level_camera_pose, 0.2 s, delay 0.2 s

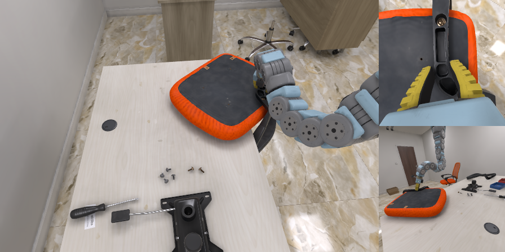R 334 758 835, 21 92 34, 83 1 -55, 34. Base. Camera 854, -1 78 63, 100 2 0
R583689459521592534583501445034 B500500500

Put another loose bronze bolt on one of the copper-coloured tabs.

R583692447521593532583500444025
